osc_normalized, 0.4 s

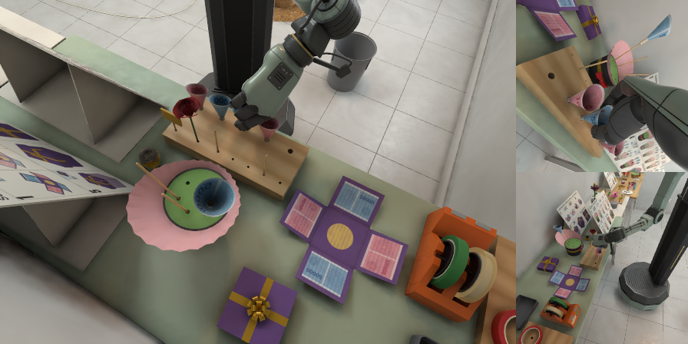R 535 110 856, -18 -51 -84, 94 -35 0, 19, tips 20 30 149, 20 84 150, 8 52 83, -13 48 74. Camera 944 165 1369, -46 -2 -89, -11 99 4

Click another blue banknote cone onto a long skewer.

[0.012, -0.007, 0.170, 0.002, 0.009, 0.001, 0.92, 0.000, 0.000, 0.000, 0.002, -0.007, 0.002, 0.000, 0.000, -0.024, 0.000, 0.008, -0.026]
